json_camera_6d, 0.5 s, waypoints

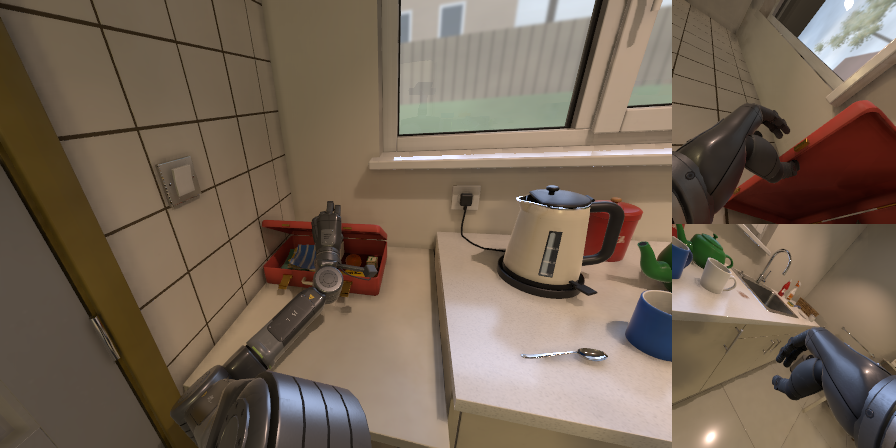R 483 306 66, 47 73 49, 81 -58 8, 20, tips 15 29 124, 23 64 125, 6 65 125, -10 40 66, -21 39 60. L -1 -15 790, 6 -28 96, 7 96 28, 45, tips 15 -15 124, 23 -74 125, 6 -74 125, -10 -40 66, -21 -39 59. Base. Head 76 23. Camera 1368, -8 -91 -41
{"right": {"position": [0.483, 0.306, 0.066], "rotation": [-0.342, -0.363, 0.867, 0.814, -0.576, 0.080], "gripper": 0.020, "thumb": [0.015, 0.029, 0.124], "index": [0.023, 0.064, 0.125], "middle": [0.006, 0.065, 0.125], "ring": [-0.010, 0.040, 0.066], "little": [-0.021, 0.039, 0.060]}, "left": {"position": [-0.001, -0.015, 0.790], "rotation": [0.996, -0.049, -0.074, 0.068, 0.958, 0.279], "gripper": 0.045, "thumb": [0.015, -0.015, 0.124], "index": [0.023, -0.074, 0.125], "middle": [0.006, -0.074, 0.125], "ring": [-0.010, -0.040, 0.066], "little": [-0.021, -0.039, 0.059]}, "base": [0.000, 0.000, 0.000], "head": [1.331, 0.401]}

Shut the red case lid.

{"right": {"position": [0.483, 0.306, 0.066], "rotation": [-0.342, -0.363, 0.867, 0.813, -0.576, 0.080], "gripper": 0.020, "thumb": [0.015, 0.029, 0.124], "index": [0.023, 0.064, 0.125], "middle": [0.006, 0.064, 0.125], "ring": [-0.010, 0.040, 0.066], "little": [-0.021, 0.040, 0.060]}, "left": {"position": [-0.002, -0.013, 0.790], "rotation": [0.996, -0.055, -0.075, 0.073, 0.963, 0.260], "gripper": 0.046, "thumb": [0.015, -0.016, 0.124], "index": [0.023, -0.079, 0.125], "middle": [0.006, -0.079, 0.125], "ring": [-0.010, -0.040, 0.066], "little": [-0.021, -0.039, 0.059]}, "base": [0.000, 0.000, 0.000], "head": [1.330, 0.401]}
